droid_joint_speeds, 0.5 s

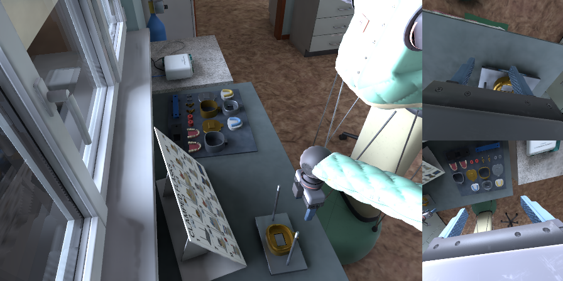R joints 100 60 -68 114 108 -115 58, 633 -332 610, 0 0 -100, 0 -100 0, 110. L joints 61 77 -94 136 61 -73 62, 450 358 77, 0 0 -100, 2 100 0, 72. Torso joints 763. Camera 791 831 882, -9 -72 -69, -99 16 -4

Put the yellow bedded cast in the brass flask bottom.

[0.00, 0.01, 0.00, 0.01, 0.01, 0.00, 0.01, 0.00, 0.03, -0.52, 0.02, 0.02, -0.05, -0.27, 0.48, 0.35, 0.001]
